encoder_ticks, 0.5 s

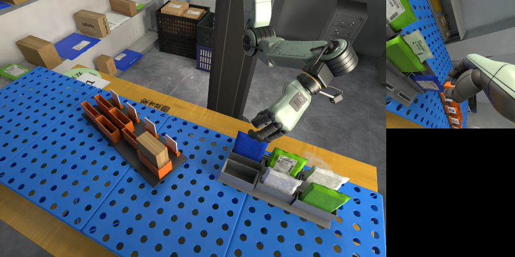R joints -36 21 96 -50 -102 16, 589 161 279, -9 -57 -82, 99 -16 0, 21, tips 20 36 148, 31 76 150, 8 76 149, -13 49 80. Torso joints 730. Camera 1048 95 774, -62 -18 -76, -29 96 1
1638,2285,3139,1476,889,2227,21,20,36,148,31,76,150,8,76,149,-13,49,80,730

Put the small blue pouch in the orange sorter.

1639,2282,3132,1480,896,2235,22,19,35,148,31,77,150,8,77,150,-13,49,80,730
